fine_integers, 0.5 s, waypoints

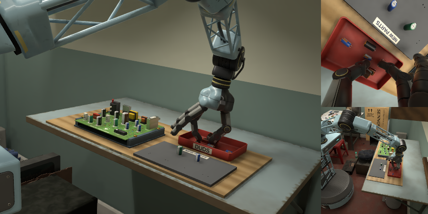R 871 56 846, -10 10 -99, -65 75 14, 21, tips 0 -23 176, 30 110 168, 0 21 178, -30 111 168. Base. Camera -1 -534 1213, 71 66 -26, 69 -72 8
87121,5616,84615,10784,-28816,-2036,2064,0,-2306,17572,3034,10954,16821,0,2088,17821,-3034,11051,16807,0,0,0

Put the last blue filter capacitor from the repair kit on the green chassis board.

83064,3528,87246,10795,-28995,-1608,2133,0,-2382,17569,3034,12366,15782,0,2105,17817,-3034,12345,15844,13,0,1
